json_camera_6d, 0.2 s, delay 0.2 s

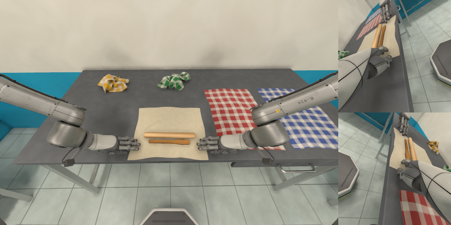R 245 197 623, 2 67 74, -95 -21 22, 40, tips 30 104 101, 29 155 104, 5 166 110, -19 156 105. L -249 199 621, -2 67 74, -95 22 -23, 39, tips 30 -104 101, 29 -155 105, 5 -166 110, -19 -156 105. Base. Head 0 48. Camera 1387, 0 -67 -75
{"right": {"position": [0.245, 0.197, 0.623], "rotation": [-0.305, 0.713, -0.631, -0.952, -0.213, 0.220], "gripper": 0.040, "thumb": [0.030, 0.104, 0.101], "index": [0.029, 0.155, 0.104], "middle": [0.005, 0.166, 0.110], "ring": [-0.019, 0.156, 0.105]}, "left": {"position": [-0.249, 0.199, 0.621], "rotation": [0.318, 0.709, -0.629, -0.948, 0.222, -0.228], "gripper": 0.039, "thumb": [0.030, -0.104, 0.101], "index": [0.029, -0.155, 0.105], "middle": [0.005, -0.166, 0.110], "ring": [-0.019, -0.156, 0.105]}, "base": [0.000, 0.000, 0.000], "head": [0.001, 0.838]}

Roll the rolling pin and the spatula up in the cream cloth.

{"right": {"position": [0.246, 0.206, 0.616], "rotation": [-0.303, 0.713, -0.633, -0.952, -0.205, 0.226], "gripper": 0.039, "thumb": [0.030, 0.104, 0.101], "index": [0.029, 0.155, 0.104], "middle": [0.006, 0.163, 0.114], "ring": [-0.019, 0.156, 0.105]}, "left": {"position": [-0.250, 0.209, 0.614], "rotation": [0.315, 0.708, -0.632, -0.948, 0.211, -0.237], "gripper": 0.038, "thumb": [0.031, -0.104, 0.101], "index": [0.029, -0.155, 0.104], "middle": [0.006, -0.161, 0.115], "ring": [-0.019, -0.156, 0.105]}, "base": [0.000, 0.000, 0.000], "head": [-0.001, 0.837]}
